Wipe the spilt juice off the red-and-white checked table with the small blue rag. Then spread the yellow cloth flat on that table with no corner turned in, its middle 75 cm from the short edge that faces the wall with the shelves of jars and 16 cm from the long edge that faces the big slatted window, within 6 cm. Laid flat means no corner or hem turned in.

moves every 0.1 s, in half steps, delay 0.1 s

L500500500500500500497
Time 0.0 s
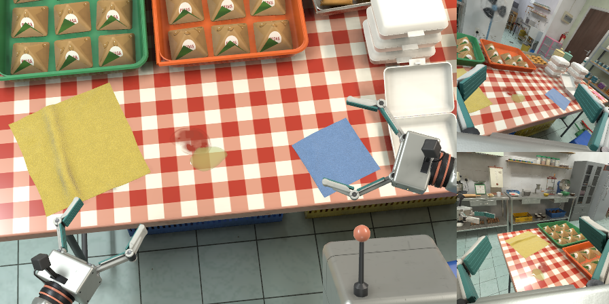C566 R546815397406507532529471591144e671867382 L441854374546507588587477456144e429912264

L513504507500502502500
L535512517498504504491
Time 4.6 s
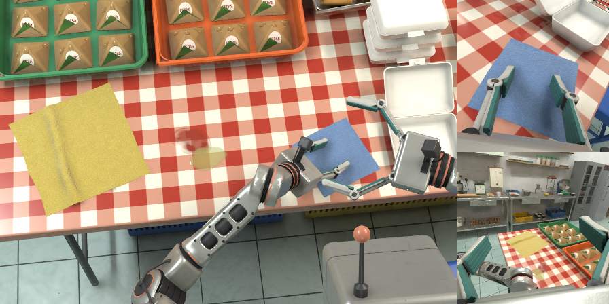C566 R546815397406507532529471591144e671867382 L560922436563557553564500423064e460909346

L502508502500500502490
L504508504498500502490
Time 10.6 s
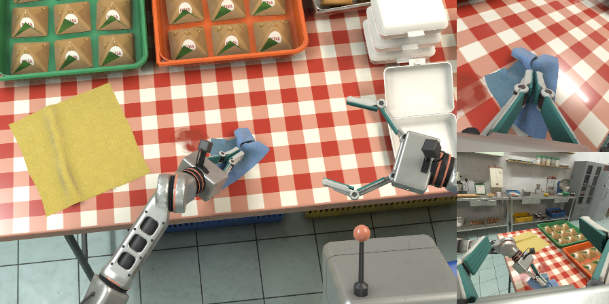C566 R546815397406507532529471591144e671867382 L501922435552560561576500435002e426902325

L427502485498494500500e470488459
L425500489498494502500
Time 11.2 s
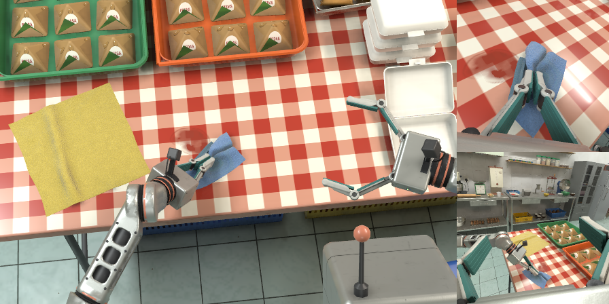C566 R546815397406507532529471591144e671867382 L482922431548560563579500439002e418898315

L434502514500494500500
L467502531500498500500
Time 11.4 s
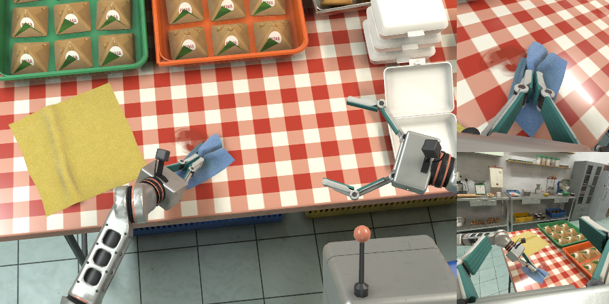C566 R546815397406507532529471591144e671867382 L475922432548560564580500440002e416896312

L502502542
L539502540502502500500
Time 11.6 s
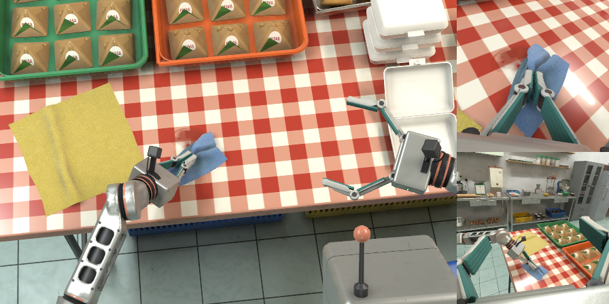C566 R546815396406507533529471591144e671867382 L473922434547560564580500441002e416896312

L560502527502504500500
L571502514502506500500
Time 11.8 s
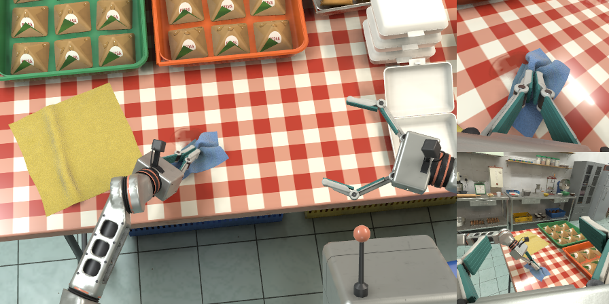C566 R546815397406507533529471591144e671867382 L476922438548560564580500440002e418897316

L578502509500506498500
L581502509500506498500
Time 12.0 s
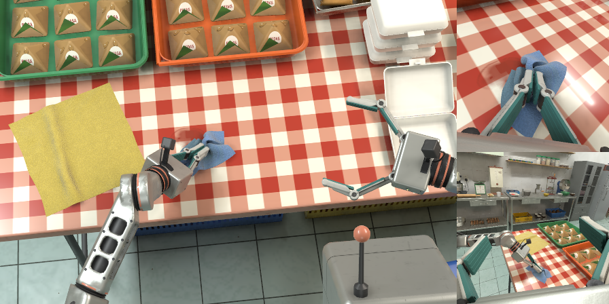C566 R546815397406507532529471591144e671867382 L482922439549560564579500439002e420898319

L580502509500506498500
L580502509500506500500
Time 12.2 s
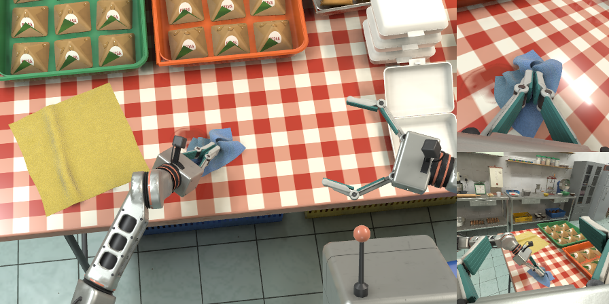C566 R546815397406507533529471591144e671867382 L489922440550559563578500437002e422899322

L580500509500506500500
L579498511500506500500
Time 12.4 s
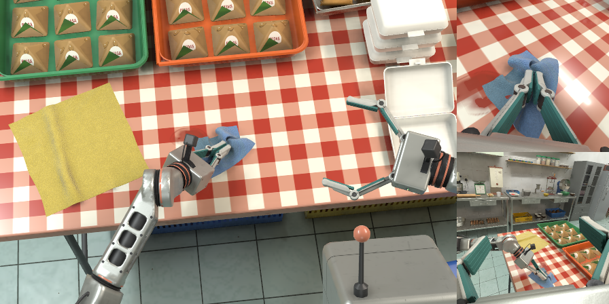C566 R546815397406507533529471591144e671867382 L497922441552559562577500436002e427901326

L577492515500506500500
L568472528500506498500
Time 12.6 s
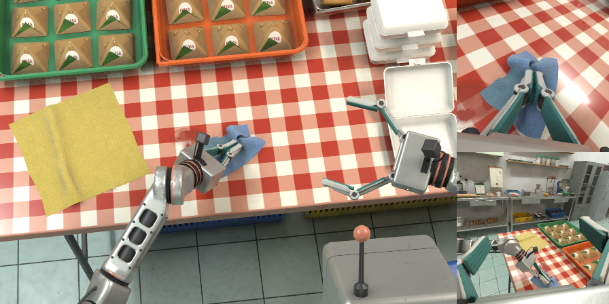C566 R546815397406507533529471591144e671867382 L502922441552559561576500435002e428902328

L557450539502504498500
L544430550502504498500e537480563
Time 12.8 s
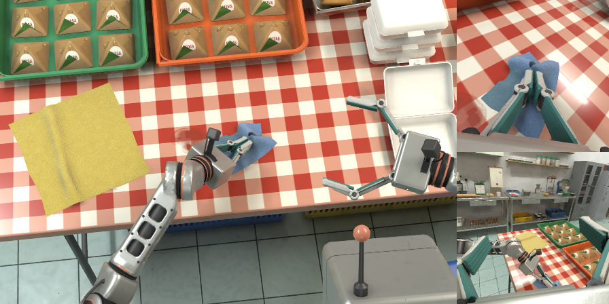C566 R546815397406507533529471591144e671867382 L508919444554559560575500433002e431902332

L533424555502502498500
L525428552502502498500
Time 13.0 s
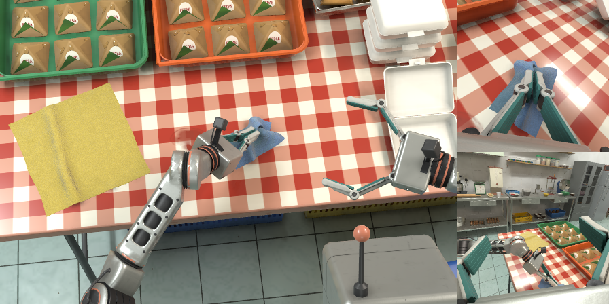C566 R546815397406507533529471591144e671867382 L512912449555558560574500432002e436899340

L518438544502500498500
L512460527
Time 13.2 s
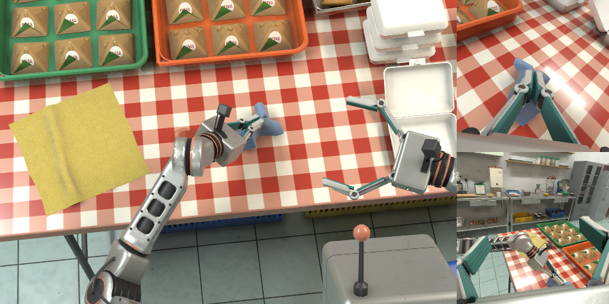C566 R546815397406507533529471591144e671867382 L514907453555558560573500432002e437898343

hold
hold
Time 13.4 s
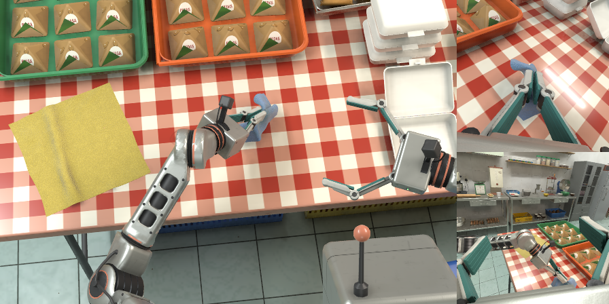C566 R546815397406507533529471591144e671867382 L515904455555558560574500432002e439895346

hold
hold
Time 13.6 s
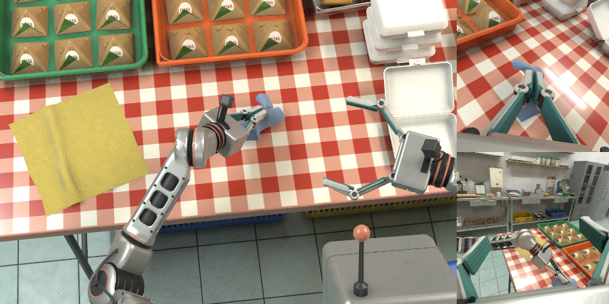C566 R546815397406507532529471591144e671867382 L515904455556557560574500432002e439895347

L500500500
hold
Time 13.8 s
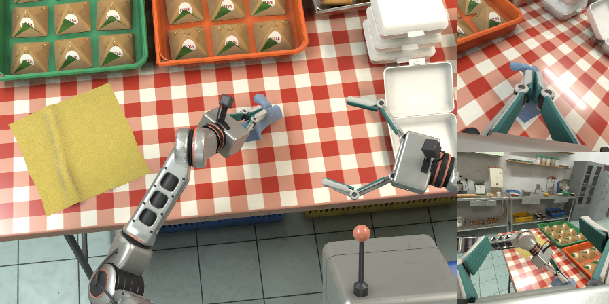C566 R546815397406507532529471591144e671867382 L515903455555557560574500432002e439895347

L491500507
L474500518502498498500
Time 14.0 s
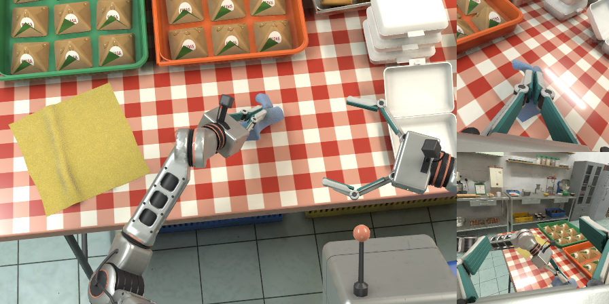C566 R546815397406507532529471591144e671867382 L515904455555557560574500432002e439895347

L451498536
L429498552502494498500
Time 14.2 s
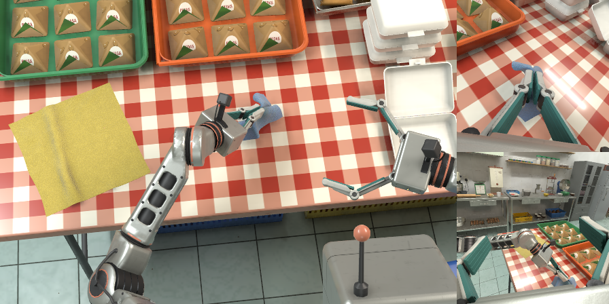C566 R546815397406507532529471591144e671867382 L513903457555557561574500433002e439895347

L414498563502494498500
L410498568502492498500
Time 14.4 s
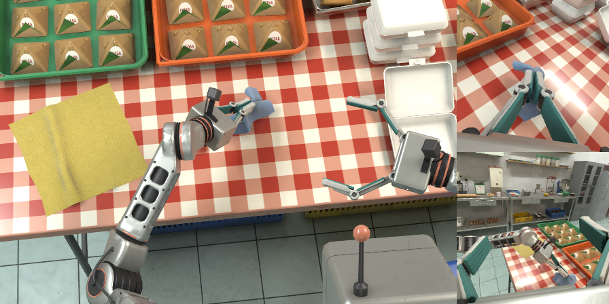C566 R546815397406507533529471591144e671867382 L506903461555556562575500434002e438894347

L406498568502492498500
L405496570502492498500
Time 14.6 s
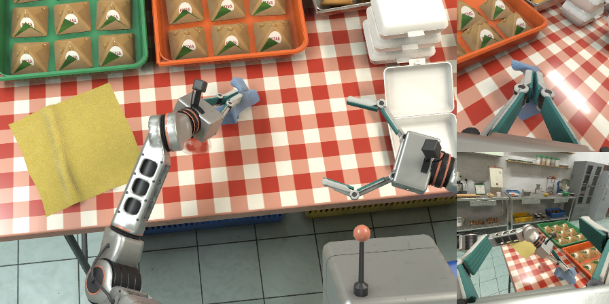C566 R546815397406507533529471591144e671867382 L498903467554555563576500435002e438892348

L408500568502492498500
L412506568504492498500
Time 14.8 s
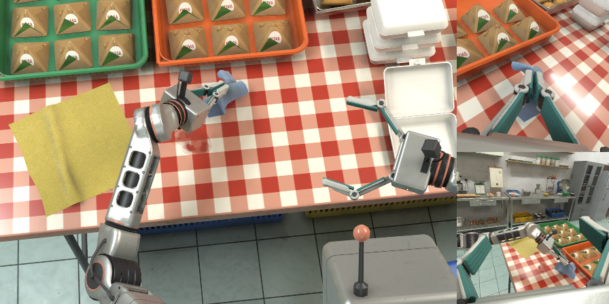C566 R546815397406507533529471591144e671867382 L490903473554555564577499436002e438889350

L424522562
L445544551
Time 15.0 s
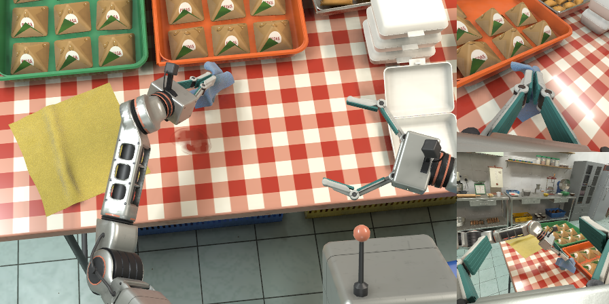C566 R546815397406507533529471591144e671867382 L483903479553554566578499438002e439886353

L469560537502496500500
L488570525
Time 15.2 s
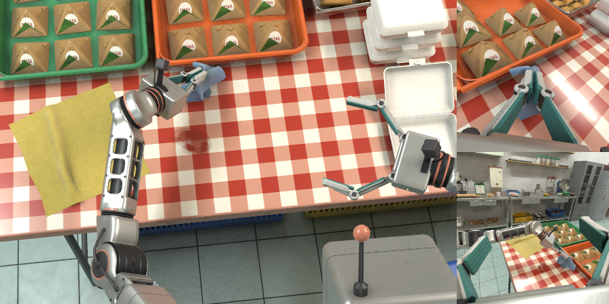C566 R546815397406507533529471591144e671867382 L478907483553553566579499438002e442884356

L499566516
L505560512
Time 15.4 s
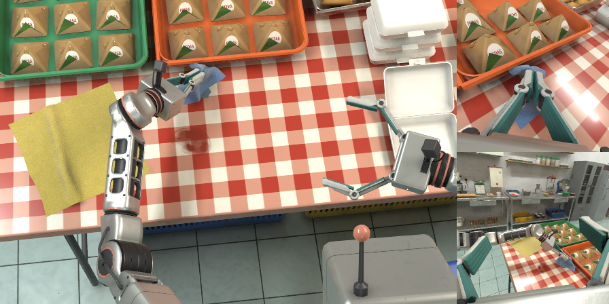C566 R546815397406507533529471591144e671867382 L477913485552553567579500439002e444885357

L505544507500498500519
L502524502
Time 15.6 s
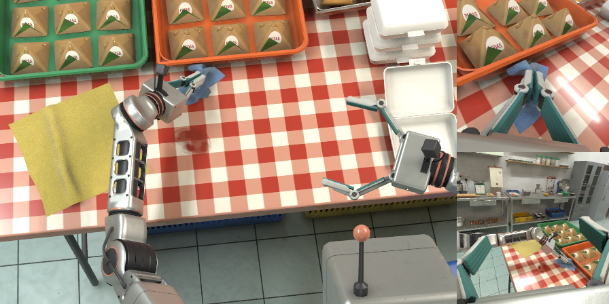C566 R546815397406507533529471591144e671867382 L478918486552553567579500439002e447886358

L498506498500500500535
L496496498
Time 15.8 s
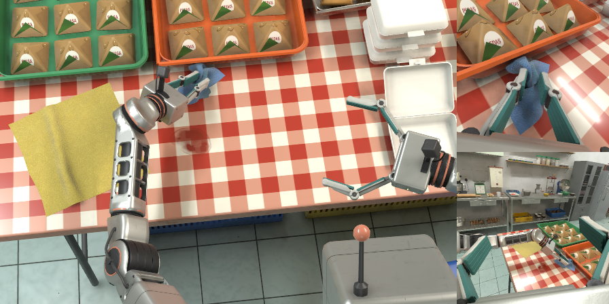C566 R546815397406507532529471591144e671867382 L478920486552553568580500439027e448887358

L498494498
hold
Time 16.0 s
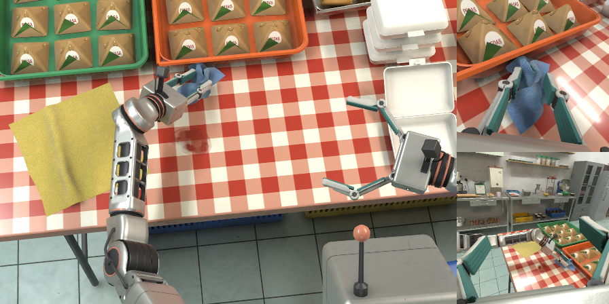C566 R546815397406507532529471591144e671867382 L478919486552553567579500439040e447887358

hold
hold
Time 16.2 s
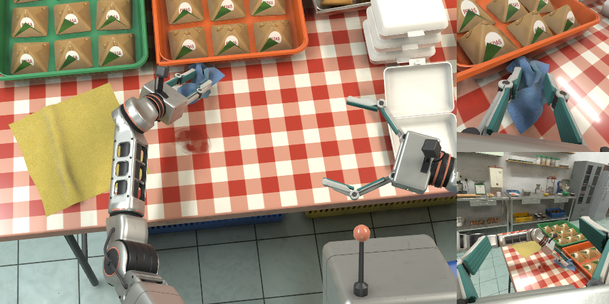C566 R546815397406507532529471591144e671867382 L478919486552553567579500439040e447887358

L495480491e491504491
L485456483500500500505
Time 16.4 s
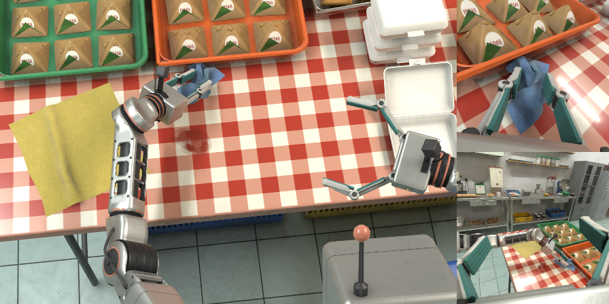C566 R546815397406507532529471591144e671867382 L478919486552553567579500439040e447887358

L470432471500498500500
L457422462498498502515
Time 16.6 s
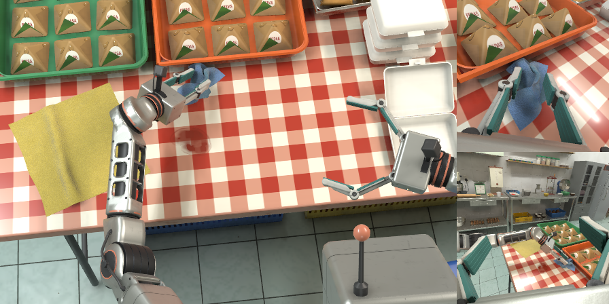C566 R546815397406507532529471591144e671867382 L476915484552553568579500439040e446887356

L438432456498496502500
L416448452498494502514
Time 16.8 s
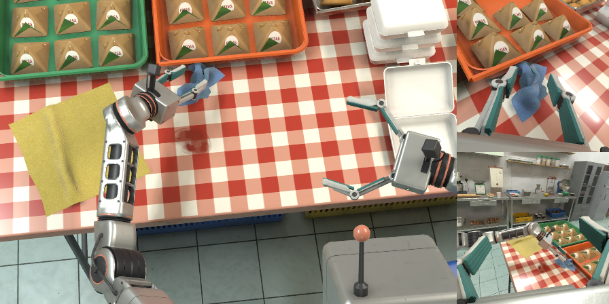C566 R546815397406507532529471591144e671867382 L472908481550553568580500440055e441886354

L394472452498492500500
L380490453498490500516
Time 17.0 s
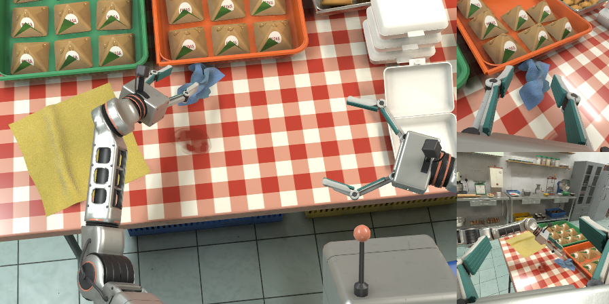C566 R546815397406507532529471591144e671867382 L465904477548554569581501442069e435885350

L373504457498490500500
L371508456500490500513e456500450
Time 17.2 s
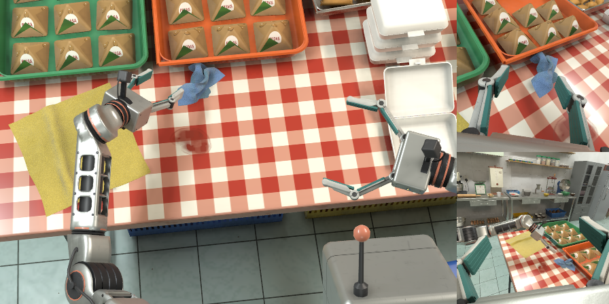C566 R546815397406507532529471591144e671867382 L455903473546554570583500445084e429884346

L373514457500490500500e462502452
L377518457500490500505
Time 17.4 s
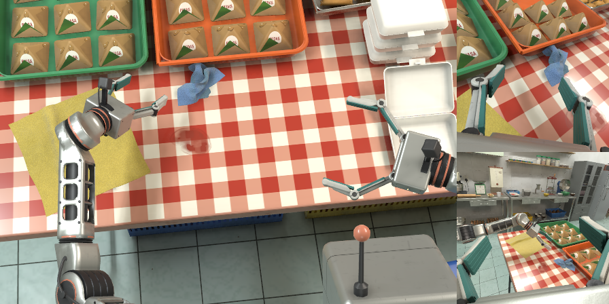C566 R546815397406507532529471591144e671867382 L444904469544555571585500447095e425884341

L389530460498492500500
L403540463498494500500
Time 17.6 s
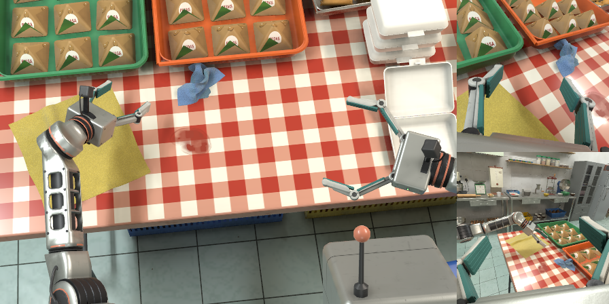C566 R546815397406507532529471591144e671867382 L433906466542554573586500450100e422884337

L422546469
L440542475
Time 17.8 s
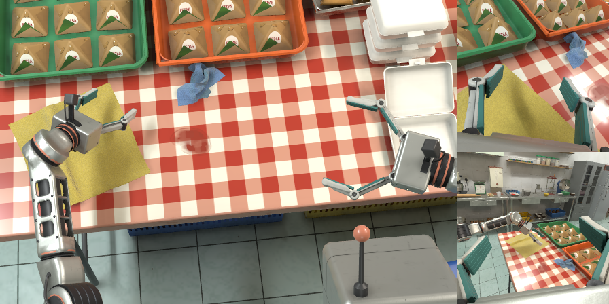C566 R546815397406507532529471591144e671867382 L425909462541555573587500451100e420884334

L465528485
hold
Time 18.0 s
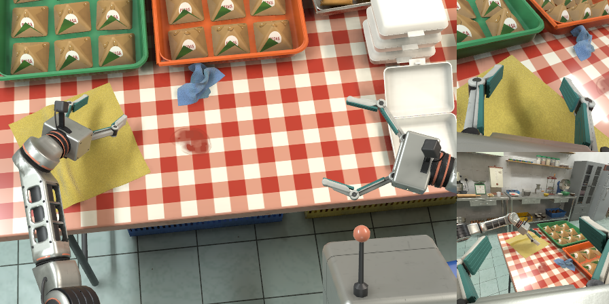C566 R546815397406507532529471591144e671867382 L420913460541555573587500451100e419884333

hold
hold
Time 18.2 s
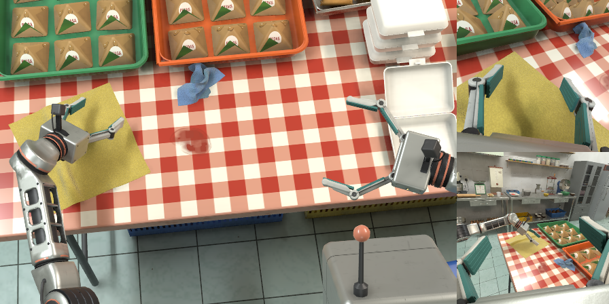C566 R546815397406507532529471591144e671867382 L419914460541555573587500451100e419885332

hold
L500522498
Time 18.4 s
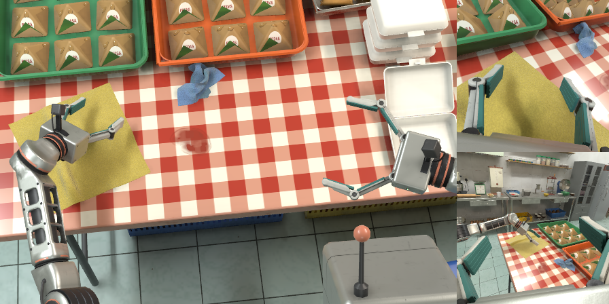C566 R546815397406507532529471591144e671867382 L419914460541555573587500451100e419885332

L500540496
L501556494
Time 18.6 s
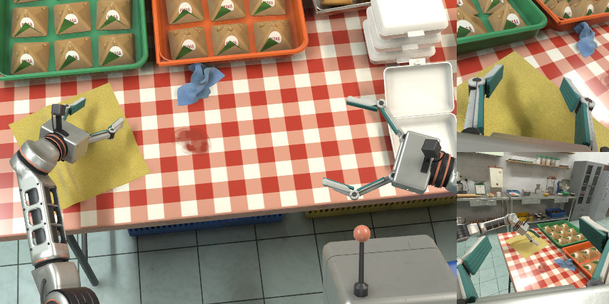C566 R546815397406507532529471591144e671867382 L419915460541555573587500451100e419885332

L503550494
L515534491500502500500
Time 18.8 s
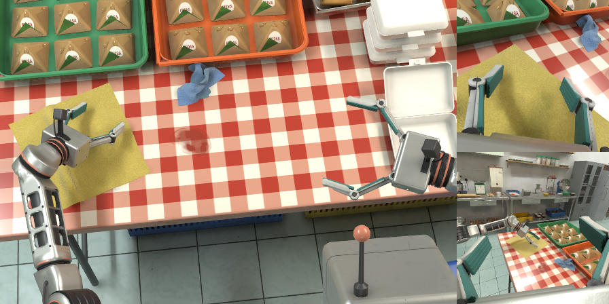C566 R546815397406507532529471591144e671867382 L419921459541555573587500451100e420887332

L532516483500506500500
L553508471498512502500
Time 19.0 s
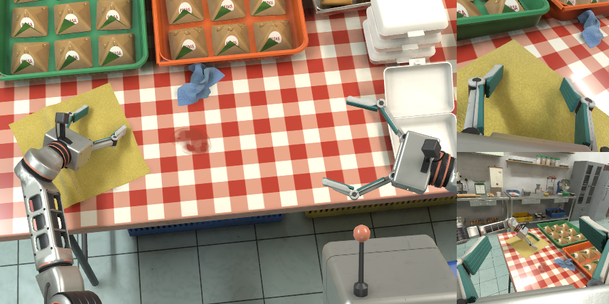C566 R546815397406507532529471591144e671867382 L420922459541555573587500451100e420888331

L570506460496516502500
L584506455496520504500
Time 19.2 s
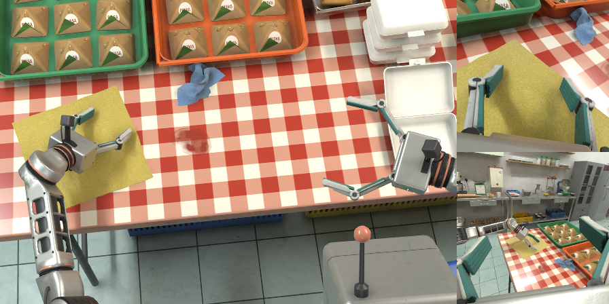C566 R546815396406507532529471591144e671867382 L424922456543555571585500448100e419889329

L593506452496522502500e493518467
L596506454496522502500e496518474
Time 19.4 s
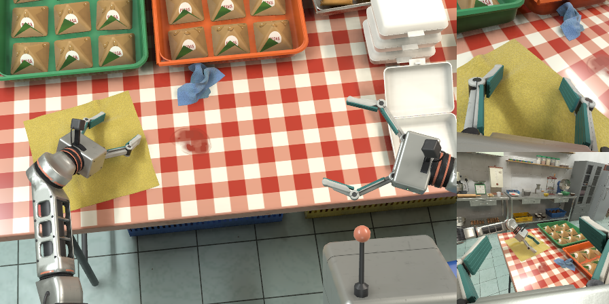C566 R546815397406507532529471591144e671867382 L431922452546556568582501443100e418890326

L598506457496522502500
L602506465496520502500
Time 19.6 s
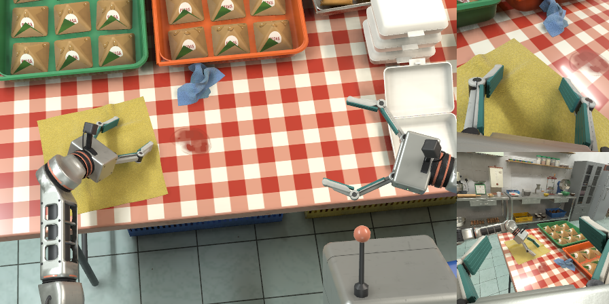C566 R546815397406507532529471591144e671867382 L439922449550557565579501439100e418892323

L603506471496518502500
L606506477498514502500
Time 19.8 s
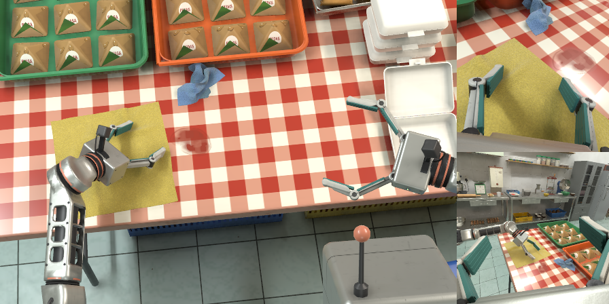C566 R546815397406507532529471591144e671867382 L448922446553558562575501434100e417893322

L606506483498512500500
L607506491498510500500
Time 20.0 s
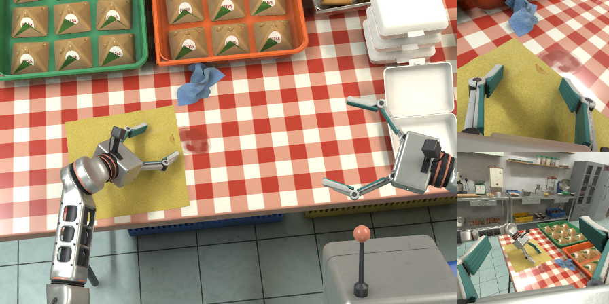C566 R546815397406507532529471591144e671867382 L456922444555558560573501432100e418894321

L606506499498508500500
L608506504498506500500e532524525
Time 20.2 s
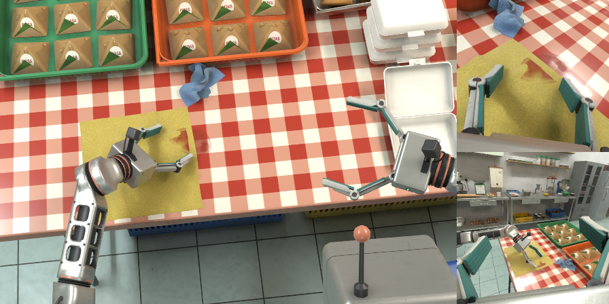C566 R546815397406507532529471591144e671867382 L465922443557558558571500430100e419895322

L608506508
L606506509500504500500
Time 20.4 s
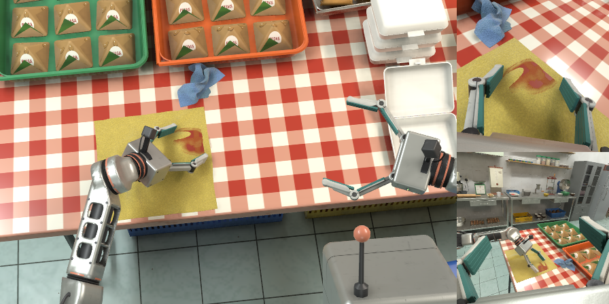C566 R546815397406507532529471591144e671867382 L474922444558558557570500429100e421896324

L606506509500504500500
L606506509500504500500
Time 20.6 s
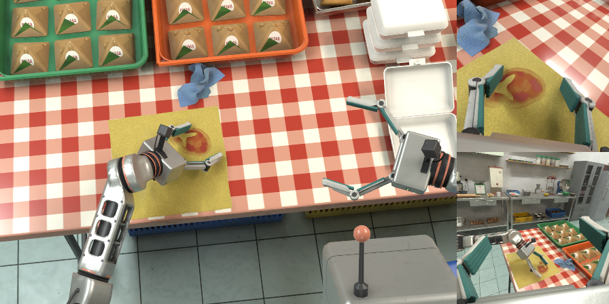C566 R546815397406507533529471591144e671867382 L485922445559558556569500428100e426899328

L608506510498504500500
L607506512
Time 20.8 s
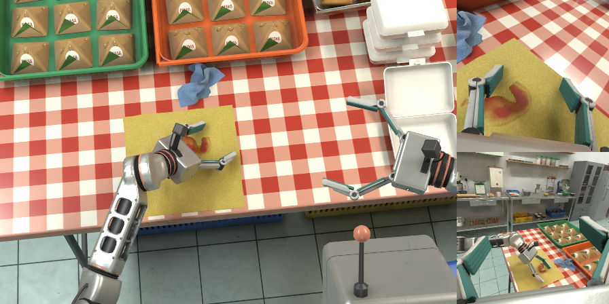C566 R546815397406507533529471591144e671867382 L491922445559558556569500427100e427900329

L607506512500504500500
L605506511e557522535
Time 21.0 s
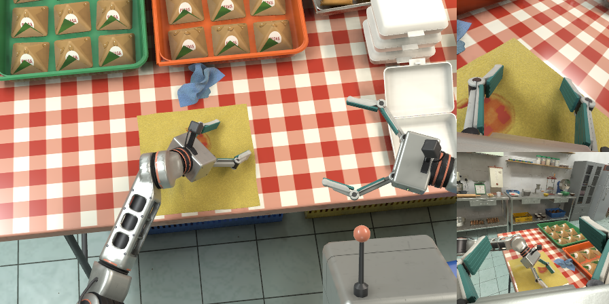C566 R546815397406507533529471591144e671867382 L500922447560558555568500427100e431901332

L605506513500502498500
L605506513
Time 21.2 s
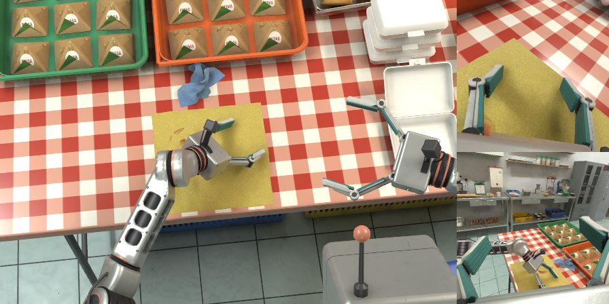C566 R546815397406507533529471591144e671867382 L509922448560558555567500426100e435902336

L607506516
L605506515500500500500
